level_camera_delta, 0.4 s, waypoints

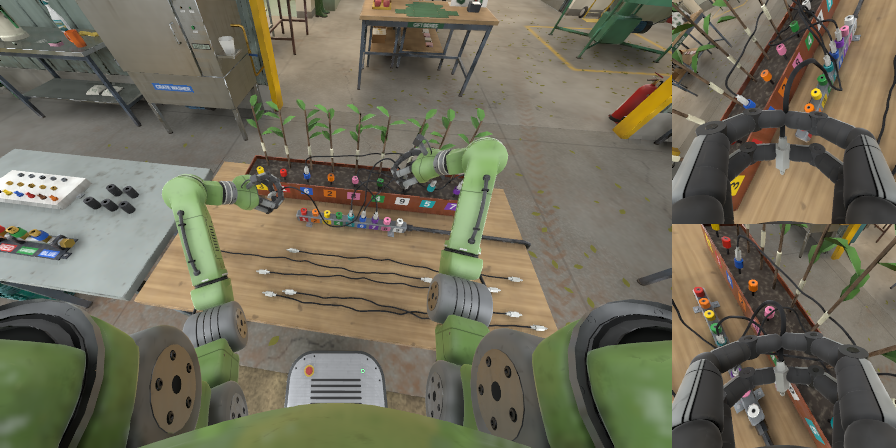R 193 472 541, -48 64 60, 61 -25 75, 0, tips 18 -8 132, 18 5 133, -18 9 129, -18 -15 130. L -175 515 480, 64 55 53, 30 46 -84, 0, tips 18 7 130, 18 -6 130, -18 -12 128, -18 10 127. Base. Head 0 55. Camera 1521, 0 82 57, 100 0 0

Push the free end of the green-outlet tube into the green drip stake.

R493483556525515531501t501527474i500462457m500463465r500538467 L601436522500497450500t501476479i500535464m500535469r500466471 B500500500
